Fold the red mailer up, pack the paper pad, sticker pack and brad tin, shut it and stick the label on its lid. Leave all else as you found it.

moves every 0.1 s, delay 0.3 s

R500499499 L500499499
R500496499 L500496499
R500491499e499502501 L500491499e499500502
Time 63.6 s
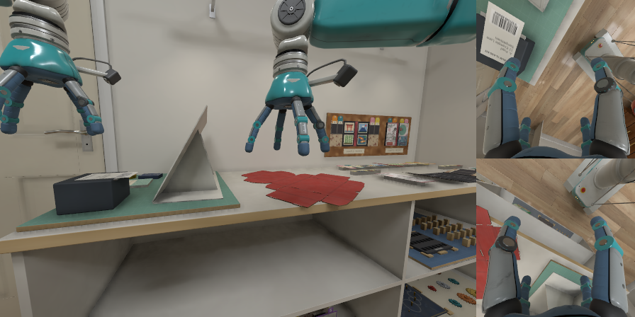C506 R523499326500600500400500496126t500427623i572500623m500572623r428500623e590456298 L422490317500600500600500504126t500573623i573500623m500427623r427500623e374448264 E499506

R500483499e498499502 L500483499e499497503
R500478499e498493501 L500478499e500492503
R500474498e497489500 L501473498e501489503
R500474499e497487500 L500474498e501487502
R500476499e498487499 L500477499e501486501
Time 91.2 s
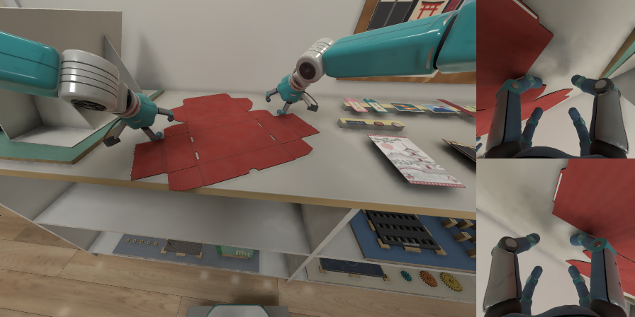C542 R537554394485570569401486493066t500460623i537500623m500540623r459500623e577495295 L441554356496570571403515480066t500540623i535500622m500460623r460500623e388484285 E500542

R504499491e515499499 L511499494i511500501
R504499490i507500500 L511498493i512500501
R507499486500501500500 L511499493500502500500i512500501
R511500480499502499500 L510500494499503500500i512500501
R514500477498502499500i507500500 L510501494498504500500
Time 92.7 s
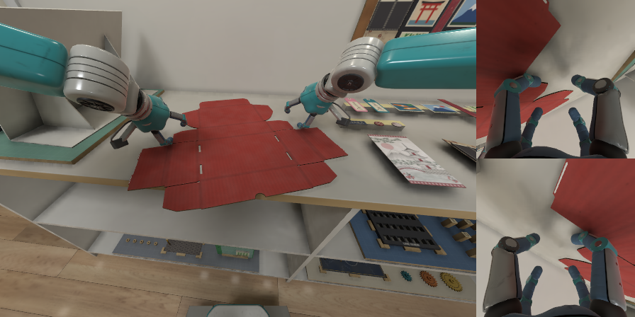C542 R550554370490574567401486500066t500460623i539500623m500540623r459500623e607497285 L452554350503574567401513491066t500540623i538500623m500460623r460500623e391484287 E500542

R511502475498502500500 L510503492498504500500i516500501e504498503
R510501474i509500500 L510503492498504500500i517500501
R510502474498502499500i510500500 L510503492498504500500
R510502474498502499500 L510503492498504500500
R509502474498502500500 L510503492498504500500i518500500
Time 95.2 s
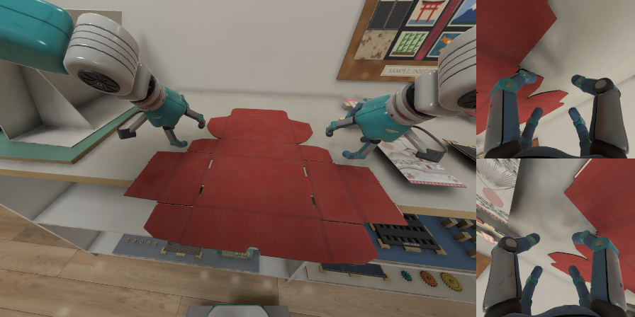C542 R565550331497580559401488512066t500460623i541500623m500540623r459500623e630493267 L467550344517580557401512512066t500540623i544500623m500460623r460500623e395477291 E500542

R501499499
hold
hold
hold
R499499501 L499499500 B499500499
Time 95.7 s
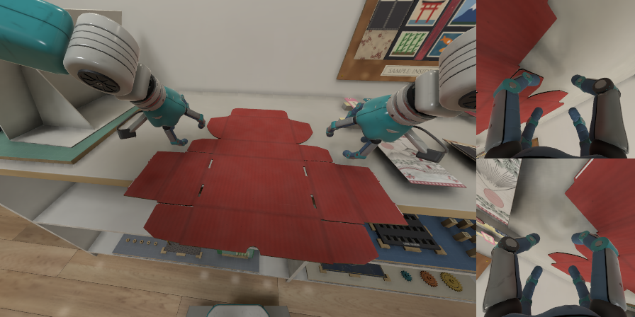C542 R565550331497580560401488512066t500460623i540500623m500540623r459500623e630493266 L467550344517580558401512512066t500540623i540500623m500460623r460500623e395477291 E500542

R497499505500499500500 L497499502499499500500 B497500496
R496498508 L496499504 B494500491
R496498510500499500500 L496498507500499500500 B491500487
R495498512500499500500 L495497508501499500500 B488500485
R493498515500498500500 L492498509501498500500 B487499483
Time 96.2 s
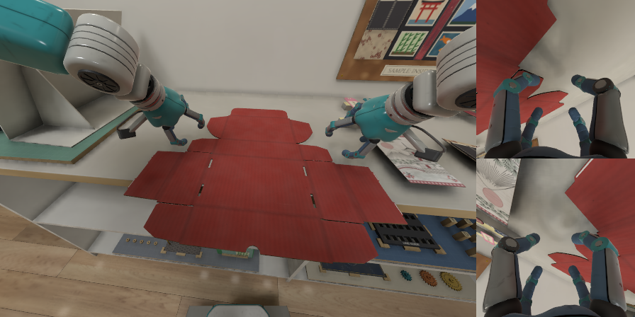C542 R565550332497580559401488511066t500460623i540500623m500540623r459500623e630493267 L466550344517581557401512511066t500540623i540500623m500460623r460500623e395477291 E500542

R491498517500497500500 L490498509500497500500 B487498482
R490499517 L489499508500497500500 B487498482
R491499515500498500500 L490498506500498500500 B488497483
R492498511500498500500 L491499504500498500500 B491497485
R493498508500498500500 L493499502500498500500 B494496488
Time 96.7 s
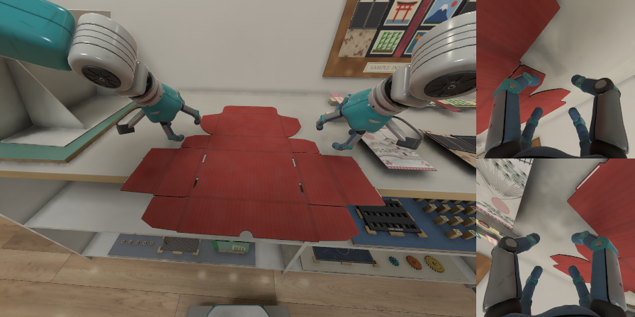C542 R561550340495581559401488508066t500460623i540500623m500540623r459500623e626493272 L462550349515580558401512508066t500540623i540500623m500460623r460500623e395477291 E500542

R494500505500498500500 L494499500
R494499504501498500500 L494498497500498500500
R494498502 L494498496
R494498501500499500500 L494499497
R496499501 L495499498500499500500
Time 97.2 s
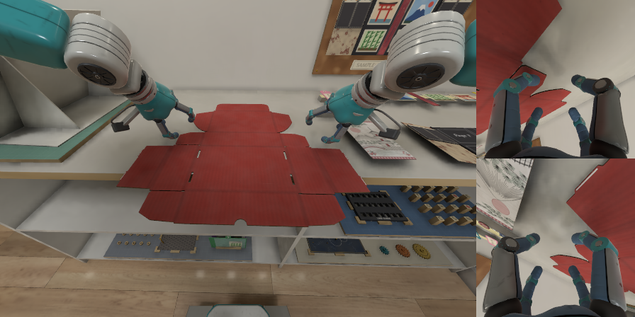C542 R557550346493581559401488505066t500460623i540500623m500540623r459500623e621494276 L458550351513580558401512504066t500540623i540500623m500460623r460500623e393476290 E500542

R498499501500499500500
hold
hold
hold
R494490475501496501500t500495500i505500500m500505500r496500500 L509491486496508499500t500495500i495500500m500504500r505500500 B500500500
